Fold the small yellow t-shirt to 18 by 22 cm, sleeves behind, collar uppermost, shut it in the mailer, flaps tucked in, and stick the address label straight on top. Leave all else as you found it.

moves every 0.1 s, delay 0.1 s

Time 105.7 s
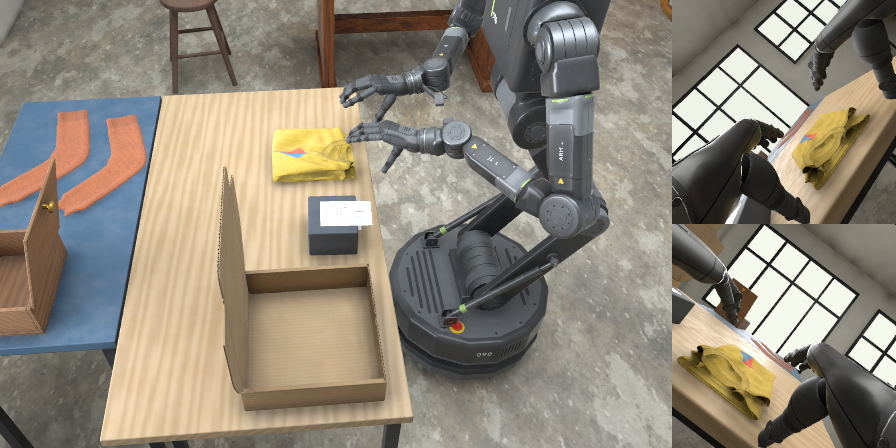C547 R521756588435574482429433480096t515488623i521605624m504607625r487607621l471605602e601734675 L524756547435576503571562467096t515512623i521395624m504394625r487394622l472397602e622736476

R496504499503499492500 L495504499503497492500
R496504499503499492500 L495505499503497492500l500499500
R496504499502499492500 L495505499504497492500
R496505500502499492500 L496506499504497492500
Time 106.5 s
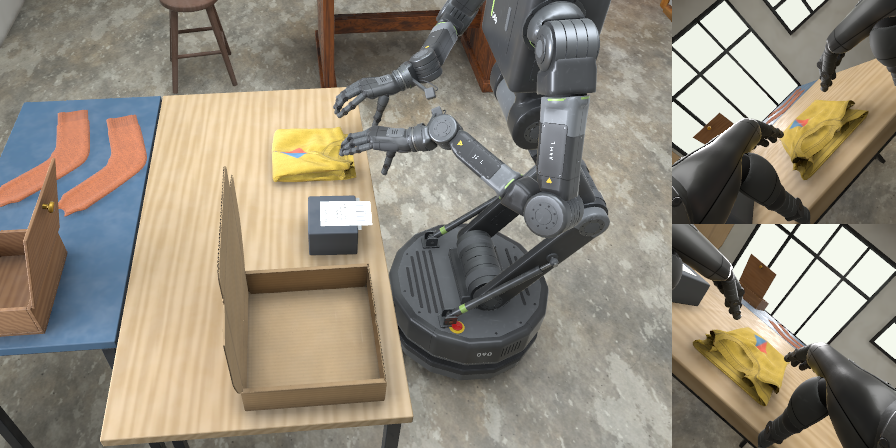C547 R519761588454588486416452474096t515488623i521605624m504607625r487607621l471605602e592732675 L522761547453588506586547479096t515512623i521394624m504394625r487394622l472397603e615737478

R497505499502499493500 L497506499503497493500
R497506500502499494500 L497506500503498494500
R497507500501499496500 L497507500501498495500
R497508500501500497500 L497508499500499497500
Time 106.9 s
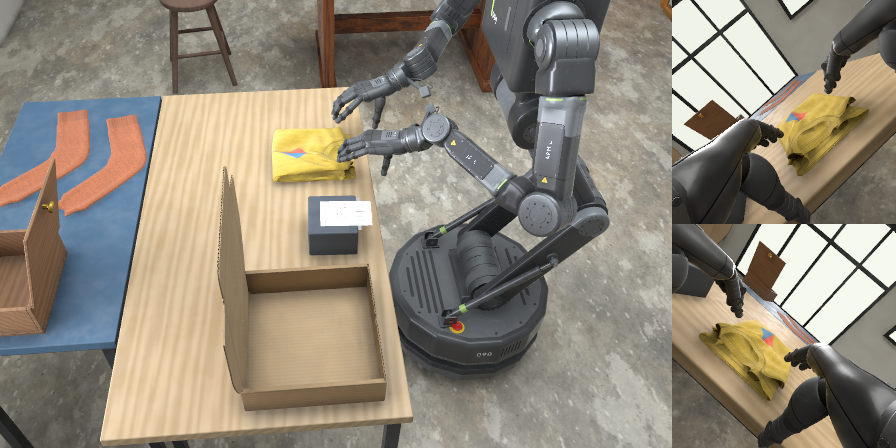C547 R519764588462592488413460472096t515488623i521605624m504607625r487607621l471605602e589732674 L521764547461592507590540484096t515512623i521394624m504394625r487394622l472397603e613738479

R498508500 L498508500500500498500
R498507499500500498500 L498507500
R499507500 L498506500500500499500
R498504500 L499505500
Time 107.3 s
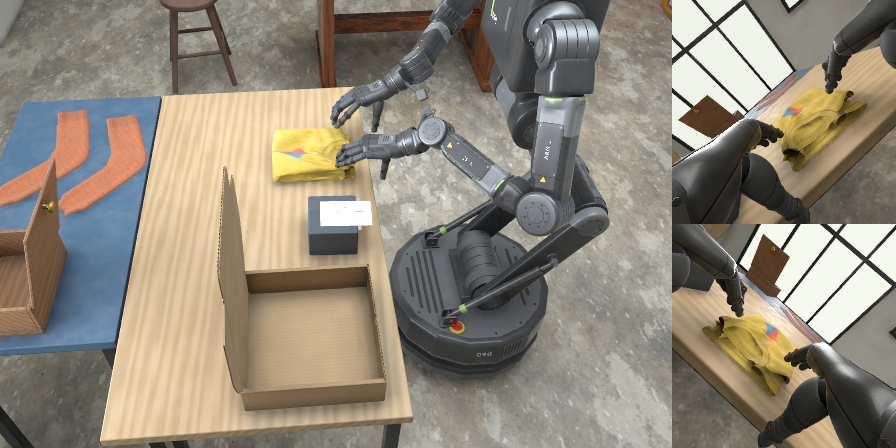C547 R518767588464593488412462472096t515488623i521605624m504607625r487607621l471605602e589732673 L521767547463592507591538484096t515512623i521394624m504394625r487394622l472397603e612738479

R499502500
hold
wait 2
R500503500 L499503500
R500506500501500500500 L499506500499500499500
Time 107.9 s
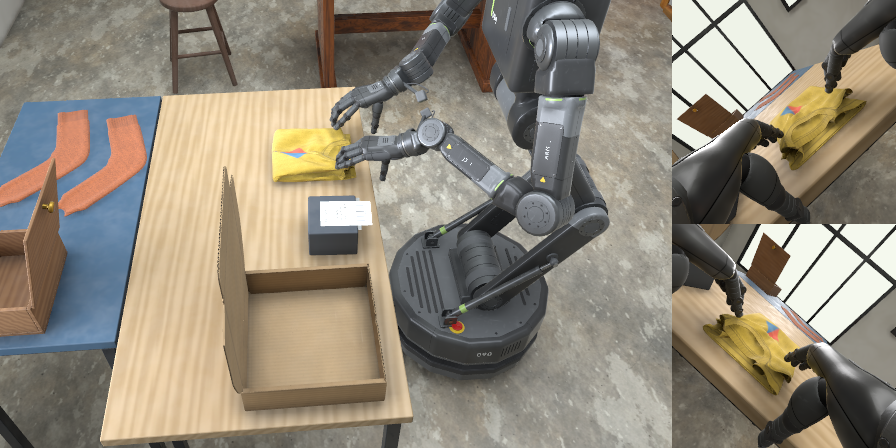C547 R518768588464593488412462472096t515488623i521605624m504607625r487607621l471605602e589732673 L520768547463593507591538484096t515512623i521394624m504394625r487394622l472397603e613738480

R499510500 L500510500
R499512499e500501498 L500512501
R500514499 L500514501
R500513500 L500513501
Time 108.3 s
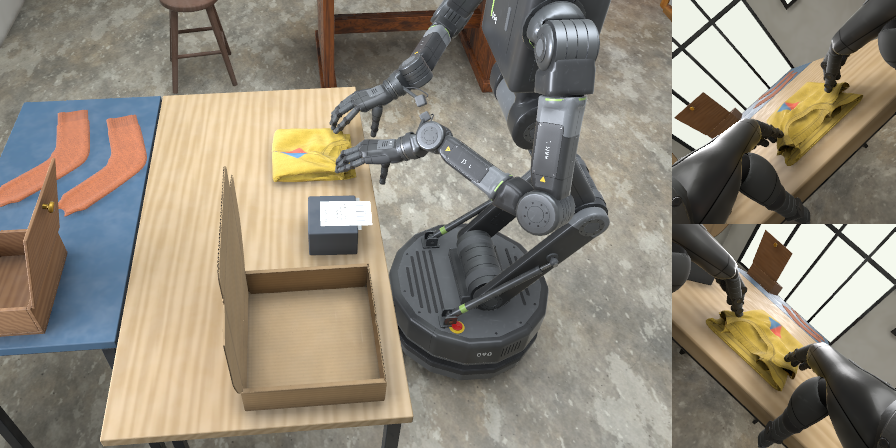C547 R518772588464593489412463472096t515488623i521605624m504607625r487607621l471605602e590733673 L521772547464593506591537483096t515512623i521394624m504394625r487394622l472397603e613739481

R500512500 L499511500
R500508500 L499508500
R500504500 L499504500
L500502500
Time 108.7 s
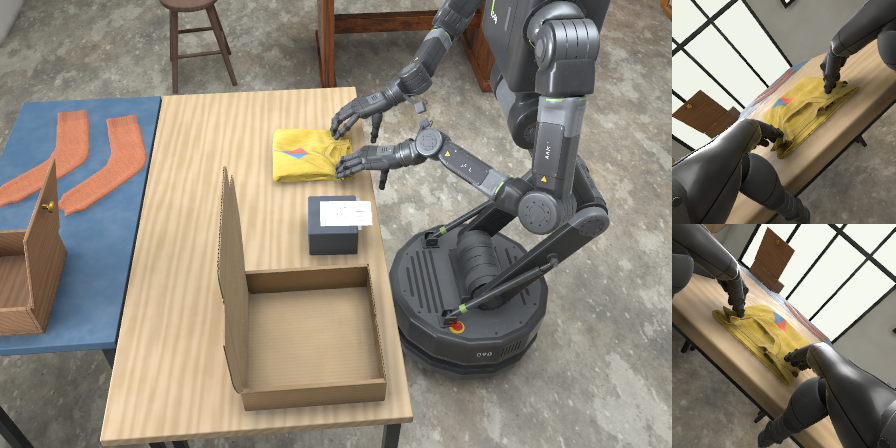C547 R518776588464593489412462471096t515488623i521606624m504607625r487607621l471605602e591734672 L520776547463593507591537483096t515512623i521394624m504393625r487394622l472397603e614739482

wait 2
Rm500499500
Lm500501500
R499500500
R500501500 L500501501
R501502500500501501500 L501502501500500501500i500502500
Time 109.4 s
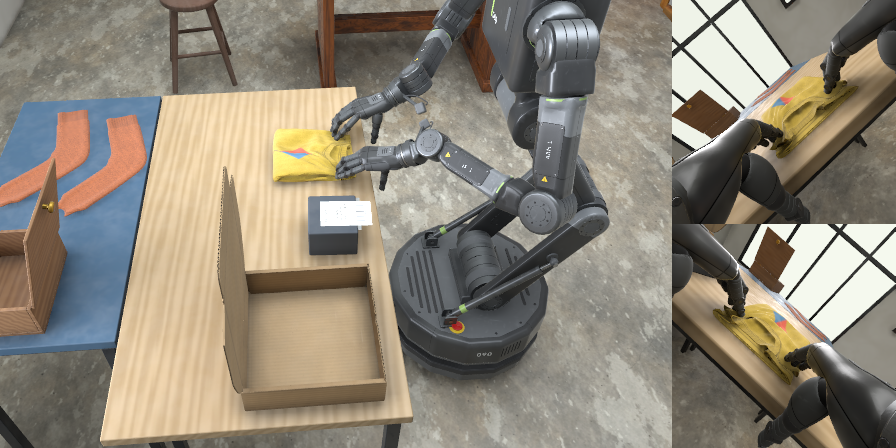C547 R518776588464593489412462471096t515488623i521606624m504607625r487607621l471605602e591734672 L521776547463593507591537483096t515512623i521393624m504393625r487394622l472397603e615739482

R503503500499501502500 L503503501500500503500i500502501m501502501
R505503501498500504500m500499500 L505504501501500504500
R507504501498500505500 L507504501501500505500e514500501
R508505501498500507500 L509505500501500507500
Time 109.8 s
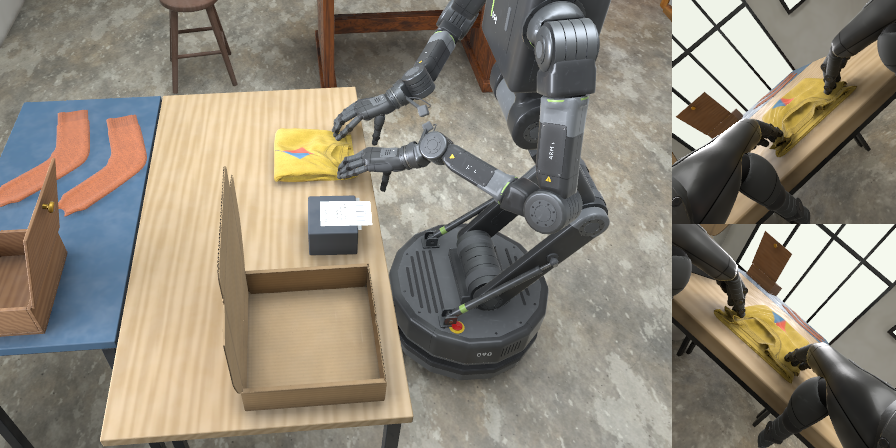C547 R520778588459590487414457473096t515488623i521606624m504607625r487607621l471605602e595735672 L522777548458590507589543484096t515512623i521393624m504393625r487394622l472397603e619740483

R510505500497500508500i499500500 L510505500501500508500i500504501
R511505500497500508500 L511506501502500509500
R511505500497500509500m500498500 L511506502502500509500
R511506500497500509500i500499500e518502498 L512506501502500509500m500502500
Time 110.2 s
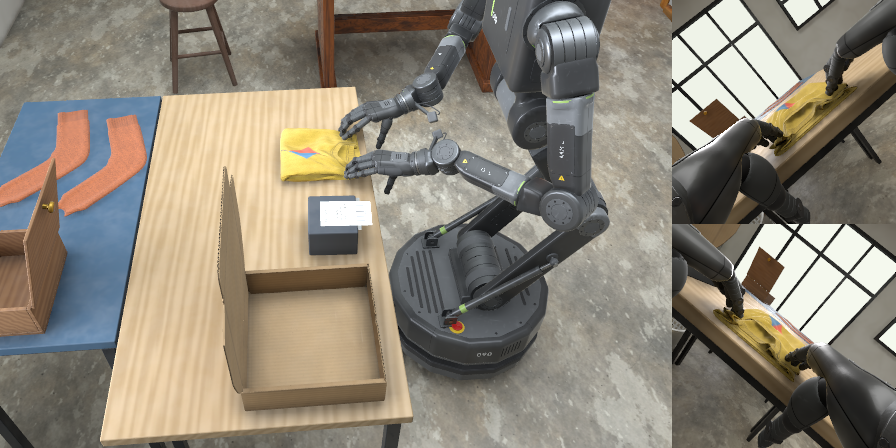C547 R524779588448584484420446475096t515488623i520607624m504607625r487607621l471605602e604736671 L526779548446584510583554485096t515512623i521394624m504393626r487394622l472397603e630740488

R511506501497500509500e516502498 L511506501502500509500
R511506501497500509500e514502498 L510506501502500510500
R510506500497500509500 L511507500501500509500i501503501
R510505500497500509500i501499501 L511507501501500509500
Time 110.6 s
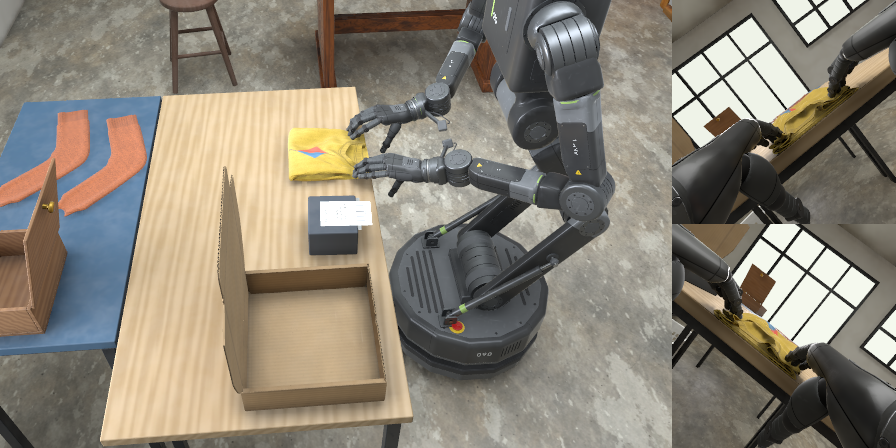C547 R528781588437576480428434477096t515488623i520606624m504606625r487607621l471605602e610737670 L531781549436576511574565486096t515512623i521394624m504394625r487394622l472397603e641740496

R510505500497500509500 L510506501501500509500i500504501
R509505499498500508500 L509506501502501509500i500505501
R507504499498500507500i500498501 L508505501502501507500i500507502
R506504499498500506500 L506504501501500506500i500508502
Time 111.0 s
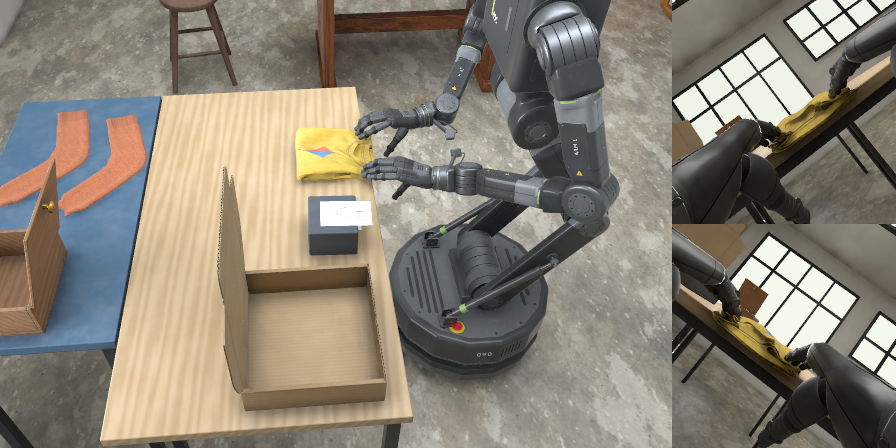C547 R532783588429567478436426480096t515488623i521606624m504606625r487607621l471605602e612737669 L534782549427567513566575488096t515512623i522395624m504394625r487394622l472397603e639739490

R505503500498500505500m501499501 L505503501501500505500i499509503
R504502500499500503500 L504503501501501504500i499511503
R502501500499500502500 L502503500i499511503
Li500511502
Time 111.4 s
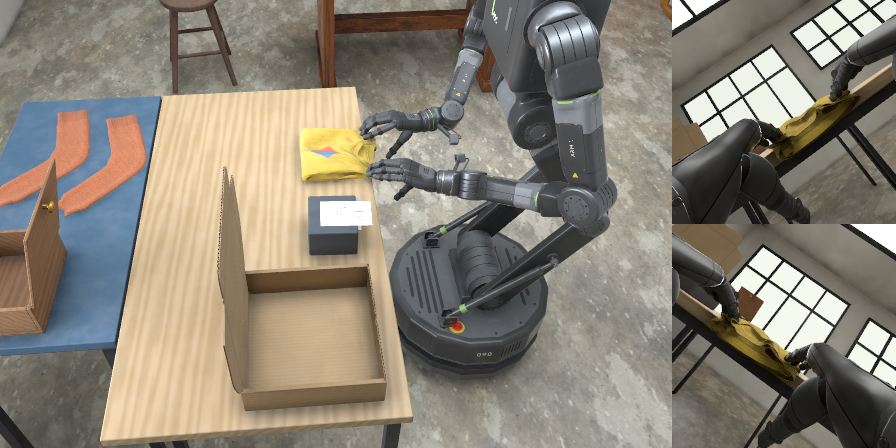C547 R534783588425562476441421481096t515488623i521605624m505607626r487607621l471605602e612738669 L536783550423562514560579489096t515513623i521397625m504395625r487394622l472397603e637739489

Rm500498500 Li500511502
Lm499500499
hold
Rm499498500
Lm500499500
hold
Ri500500499
hold
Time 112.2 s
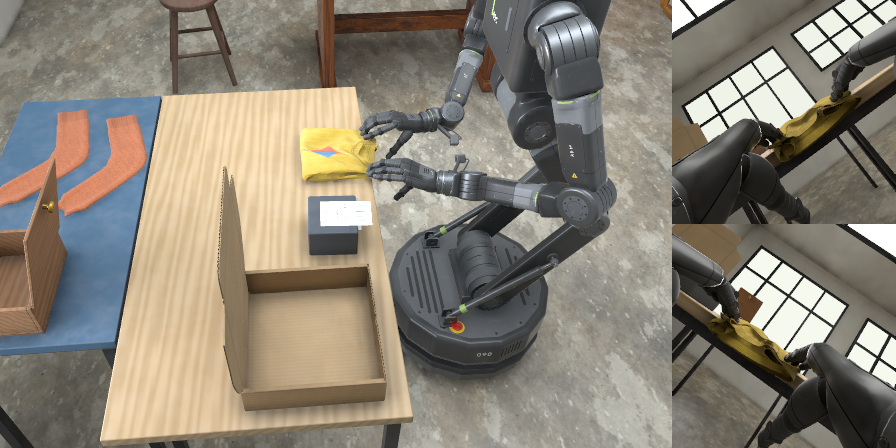C547 R534783588425562476441421482096t515488623i521605624m504606625r487607621l471605602e612738669 L536783550422561515560579489096t515512623i521398625m503394625r487394622l472397603e637739489

hold
Ri500502499
Rm500499501
Ri500503499
hold
Ri500503499m500499500
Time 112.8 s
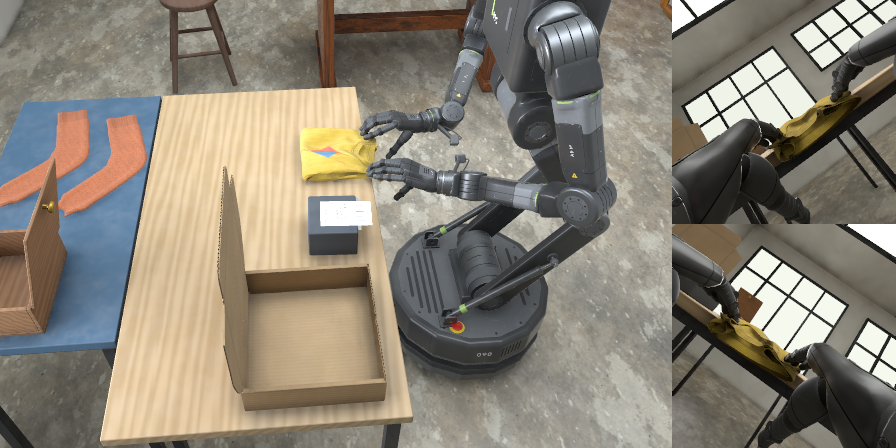C547 R534783588425562476441421482096t515488623i521605624m504606626r487607621l471605602e612738669 L536783550422561515560579489096t515512623i521398625m503394625r487394622l472397603e637739489

hold
Li499510502
Rm500499500
Ri500499501
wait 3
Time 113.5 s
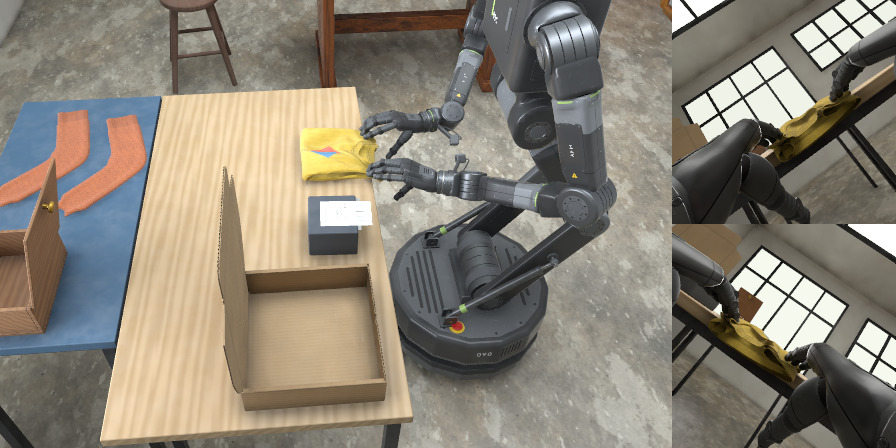C547 R534783588425562476441421482096t515488623i521607624m504607625r487607621l471605602e612738669 L536783550422561515560579489096t515512623i521398625m503394625r487394622l472397603e637739489

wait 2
Ri500499501
hold
Li500510502
hold
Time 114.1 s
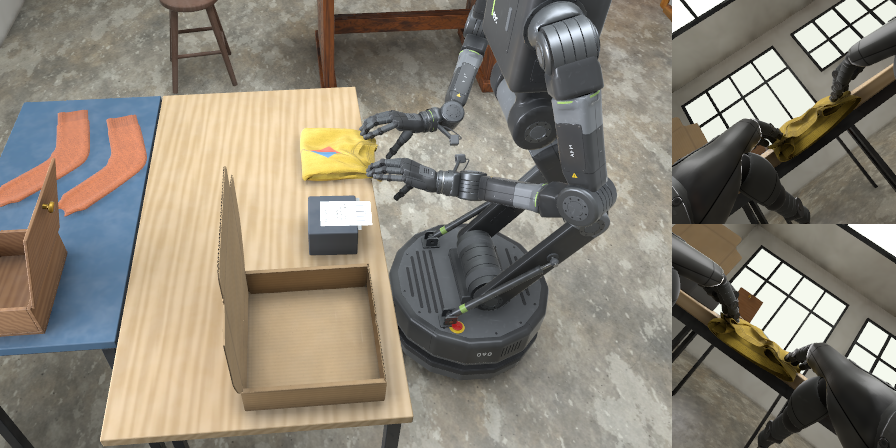C547 R534783588425562476441421482096t515488623i521605625m504606625r487607621l471605602e612738669 L536783550422561515560579489096t515512623i521398625m503394625r487394622l472397603e637739489

hold
hold
hold
Ri500501500
hold
Ri500501500m499499500
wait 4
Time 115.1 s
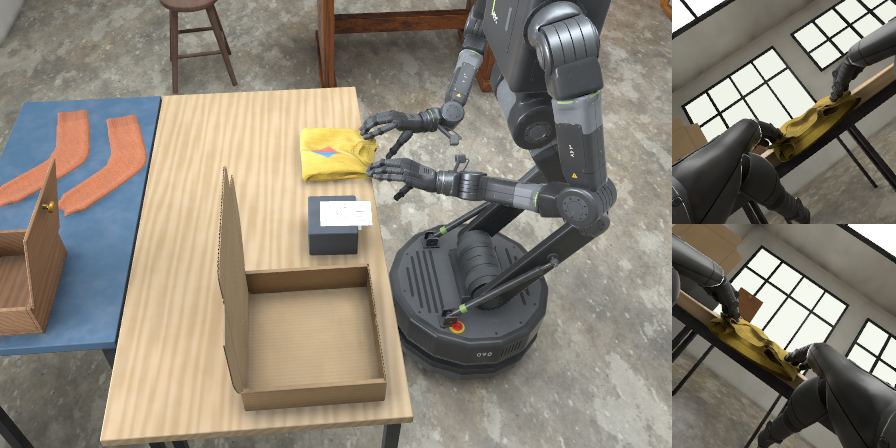C547 R534783588425562476441421482096t515488623i521605624m504606625r487607621l471605602e612738669 L536783550422561515560579489096t515512623i521398625m503394625r487394622l472397603e637739489

Rm500498500
hold
hold
hold
Rm501499500
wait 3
Ri499501499
hold
hold
Ri500503499m500499501
hold
hold
Rm499499500
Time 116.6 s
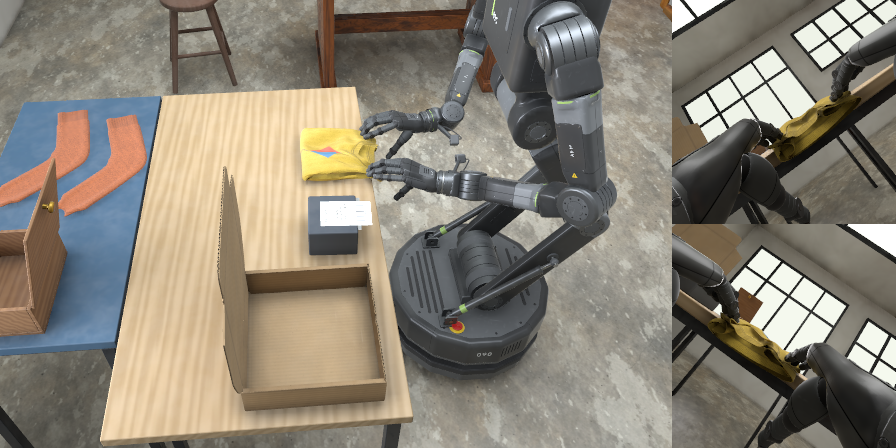C547 R534783588425562476441421482096t515488623i521607624m504606626r487607621l471605602e612738669 L536783550422561515560579489096t515512623i521398625m503394625r487394622l472397603e637739489

Ri500499500
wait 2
Li500510502
Ri501502499
Rm500499500
Ri501503499
hold
Ri500503499
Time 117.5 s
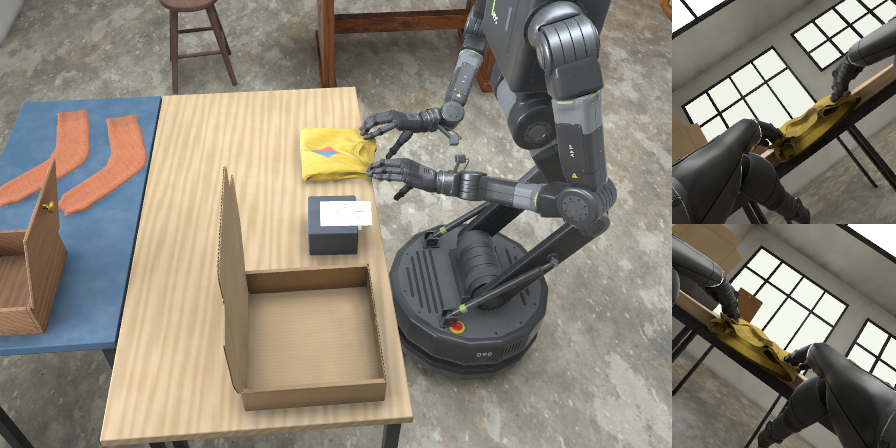C547 R534783588425562476441421482096t515488623i521605624m504606625r487607621l471605602e612738669 L536783550422561515560579489096t515512623i521398625m503394625r487394622l472397603e637739489

hold
hold
hold
R497497499500500501500t500504501i500494501m500494500r500494500l501496502 L499501499500500500500t500490502i500505502m501507501r500505500l500504502
R496495499500500502500i500494502 L498499499500499502500i500502501
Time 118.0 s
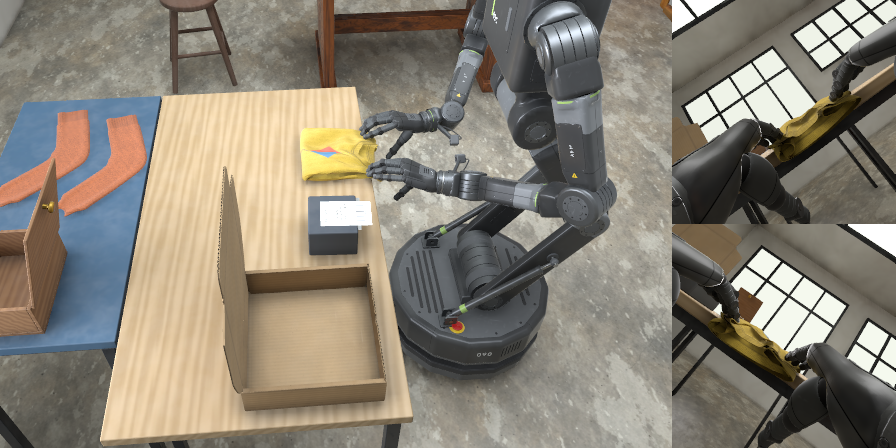C547 R534783588425562476441421482096t515488623i521607624m504606625r487607621l471605602e612738669 L536782550422561515560579489096t515512623i521398625m503394625r487394622l472397603e637739489

R496496498499500504500t500505501i500494501m500494500r500494500 L498500500500499504500t500492501i500501500l500505502
R497498499498500506500t500507500i500493500m500494500r500494500l500497502 L498500500501500505500t500496500i499500500m500505500r500504499l499505502
R498500499497500508500t500506500m500494500r500494500l500494504 L497500500501500507500t500497500i500499500l499505502
R499501498497499508500t500505500i500495500m500494500r500494500l500489505 L497500500501500509500t500496500m500505500r500504500l499506502
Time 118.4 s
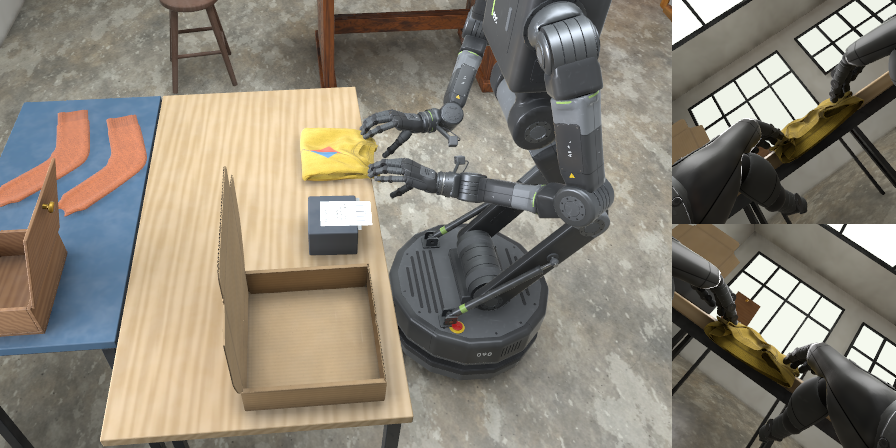C547 R532782588421556475447417483086t515496624i521597625m504598625r487598621l472600605e610739667 L536782550419556515555583490087t515501625i521398625m504401625r487401622l473408608e634740488

R499500498497500508500t500505500i500493500m500494500r500494500l500499500 L498500501502500509500t500496500m500505500r500506500l500505501
R499499499497500508500t500506500i500493500m500495500r500494500l501500500 L499500501502500509500i500499500m500505500l500502500
R499500499497500508500t500505500i500494500m500495500r500494500l500498501 L499499501501500508500t500496500m500505500r500505500l499499499
R499499499498500507500t500505500i500493500m500495500r500494500l500494501 L498498501501500507500m500505500r500505500l499497498
